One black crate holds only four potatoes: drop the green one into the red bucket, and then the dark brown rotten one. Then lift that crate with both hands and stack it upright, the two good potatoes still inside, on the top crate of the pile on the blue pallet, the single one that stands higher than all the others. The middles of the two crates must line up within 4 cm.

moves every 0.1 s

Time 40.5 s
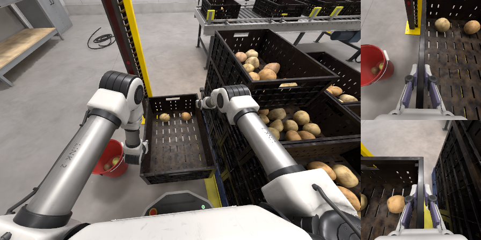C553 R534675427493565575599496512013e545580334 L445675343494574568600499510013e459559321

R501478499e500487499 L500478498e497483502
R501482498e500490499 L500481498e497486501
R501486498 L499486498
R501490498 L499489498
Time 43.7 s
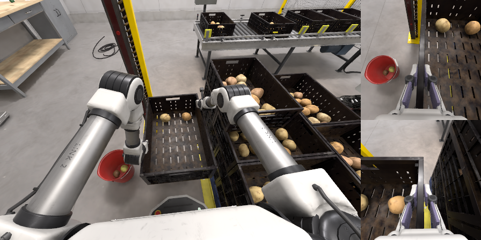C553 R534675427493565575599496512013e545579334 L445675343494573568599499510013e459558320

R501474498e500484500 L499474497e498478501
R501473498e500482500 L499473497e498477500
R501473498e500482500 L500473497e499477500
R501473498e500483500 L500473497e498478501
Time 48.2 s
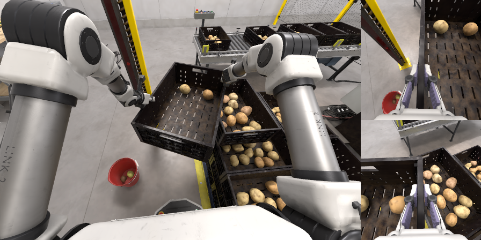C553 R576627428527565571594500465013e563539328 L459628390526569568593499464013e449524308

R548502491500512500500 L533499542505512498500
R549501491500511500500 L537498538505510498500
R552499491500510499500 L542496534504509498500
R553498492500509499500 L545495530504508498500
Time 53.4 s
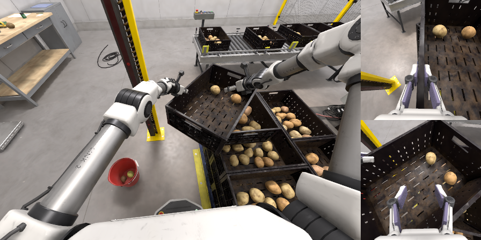C553 R572621399478574564595500533065e589521312 L507643424547564561579500439013e461574321

R451500463501479501500
R451499464501480501500
R451498465501481501500
R451498466501483501500
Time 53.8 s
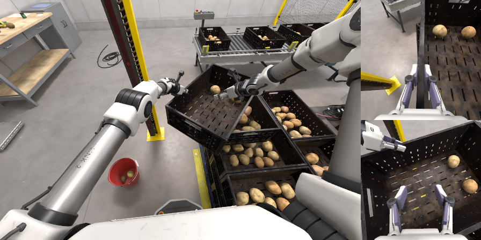C553 R553621386462573557583499556065e582515311 L507643424547564561579500439013e461574321

R452497466500485501500
R453497466500486501500
R453497466499487500500
R454499465498489500500
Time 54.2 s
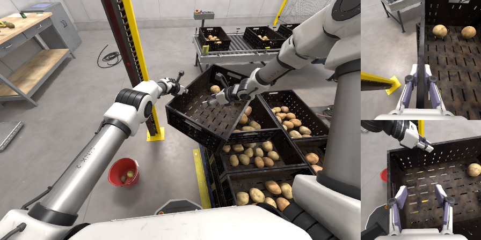C553 R535620374453573549571499570065e568510310 L507643424547564561579500439013e462574321

R455502464498490499500
R459508465498492499500
R464513467497493499500
R472518473497495499500
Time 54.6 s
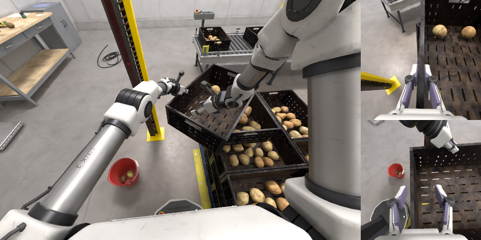C553 R521622363450575543564499577065e547508308 L507643424547564561579500439013e462574321

R483520482498497499500
R492516489
R497508495
hold
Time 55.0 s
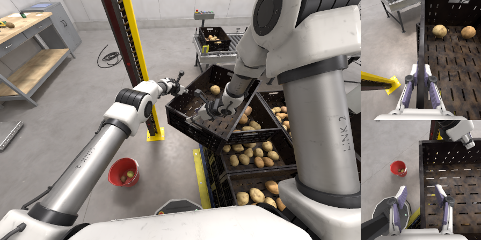C553 R515628357449577539561500579065e540512310 L507643424547564561579500439013e462573321

hold
hold
L497498497
hold
R498499499
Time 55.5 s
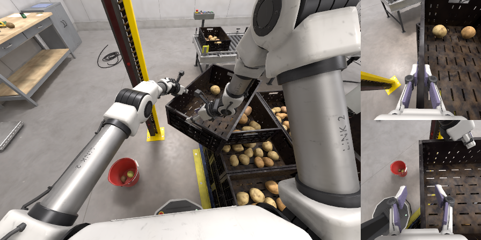C553 R515629357449577539561500579065e540512310 L507643424547564561579500439013e462574321

R497499499
hold
R498499498
hold
hold
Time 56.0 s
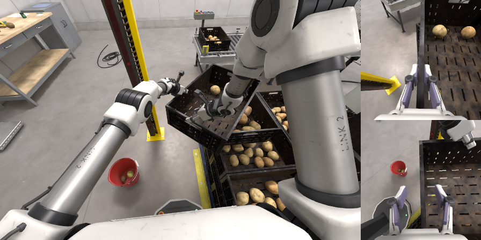C553 R515629357449577539561500579065e539512310 L507643424547564561579500439013e462574321

R499511499
R499523499
R499529499
R499526499
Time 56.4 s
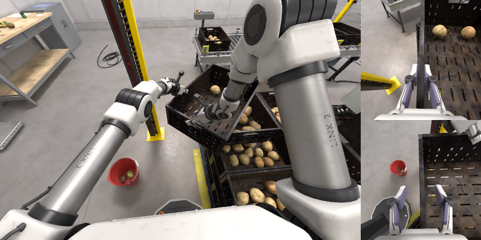C553 R515635358449577539561500579065e539518315 L507642424547564561579500439013e462573321

R500520498
R499513498
R499506499
hold
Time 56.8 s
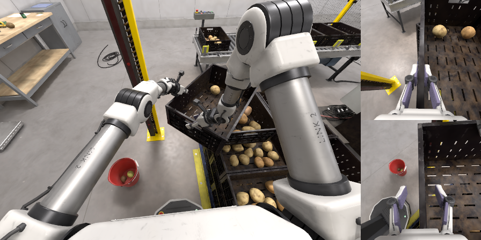C553 R515642358449577539561500579065e539524318 L507642424547564561579500439013e462573321

hold
R499499498500500500460
R499499498500500500460
R499499498500500500460
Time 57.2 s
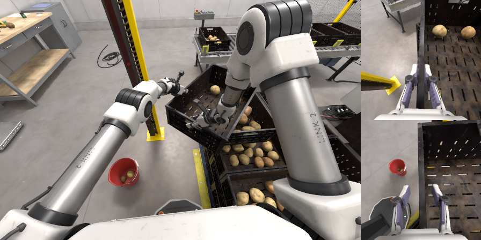C553 R515643358449577539561500579052e539524319 L507642424547564561579500439013e462574321

R499499499500500500460
hold
hold
hold
hold
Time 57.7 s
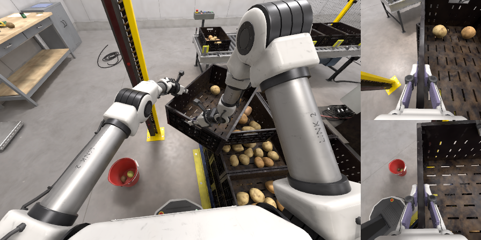C553 R515642358449576539561500579013e540524319 L507642424547564561579500439013e462573321

L497496495500500500500
hold
hold
hold
L498499496500500500540
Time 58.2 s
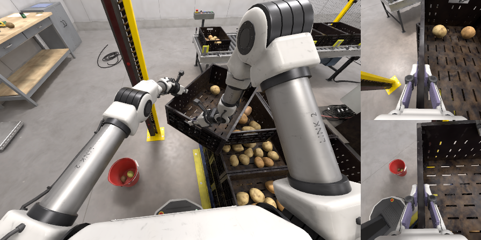C553 R515642358448576539561501579013e540524318 L507642423547565561579500439013e462572321

L498499496500500500540
L498499496501500500540
R499499497 L499500495500500500540
L499499495500500500520
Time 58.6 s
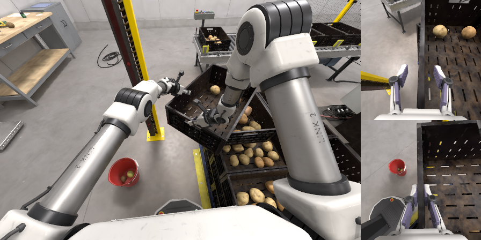C553 R515643358449577539561500579013e540524318 L507642424546564561579500439066e462573321

hold
hold
hold
L498498495
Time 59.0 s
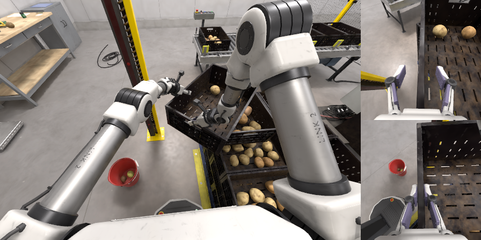C553 R515643358449577539561500579013e540524318 L507642424546565561579500439070e462573321

L487481491
L470457485500499500500
R504498498 L455449478501497500500
R511498499501498499500 L450466471500496500500
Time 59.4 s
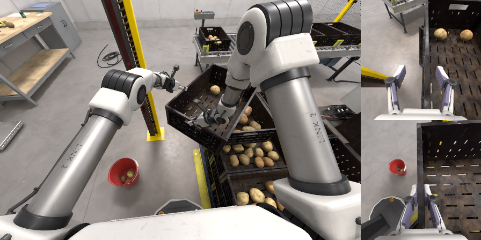C553 R515642358448576539561501579013e541524318 L498630420545564562580500441070e460554319

R520499501501497499500 L449483469499495500500
R527500504501497499500 L451490470499494500500
R534500506501496499500 L453492472499494500500
R539500506501495499500 L456493473499495500500
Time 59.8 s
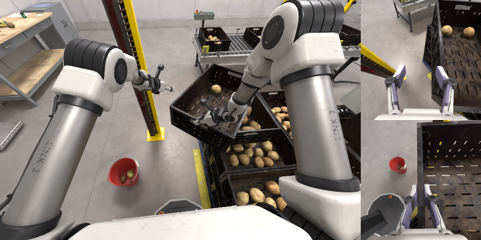C553 R523642359447577537557500582013e557524321 L480625411541564565584500446070e454536316

R543500505501494499500 L463494477499496501500
R544500505501494499500 L474496483500497501500
R545500504500493499500 L486498490
R545500505500493499500 L494499495
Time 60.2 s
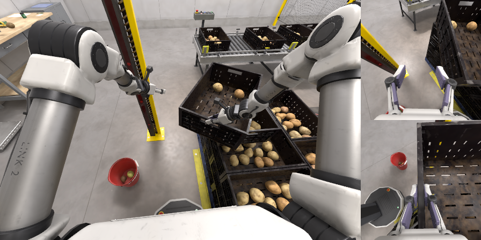C553 R539642360444576532548499588013e583526319 L467623404538564567587500451070e448530314

R546500505501493499500 L498499498499500500500
R546500505501493499500
R545500504501492498500
R544500504501492498500
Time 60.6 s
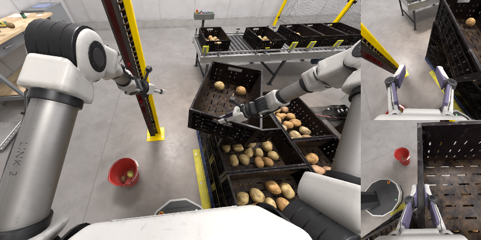C553 R559642361440576523536499593013e604531312 L466623403538564567587500451070e447529313

R545500505501492498500
R546500505501492499500
R546500505501491498500
R545500505501491498500
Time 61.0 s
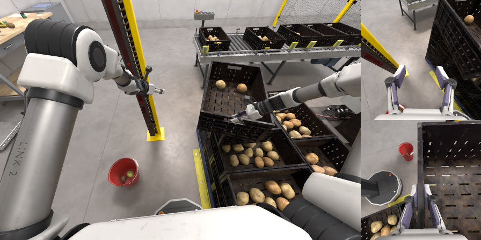C553 R577642362437576516524499597013e616537306 L466623403538564567587500451070e447529313

R543500505501491498500
R542500505501492498500
R540500505501492498500
R536500505501492499500
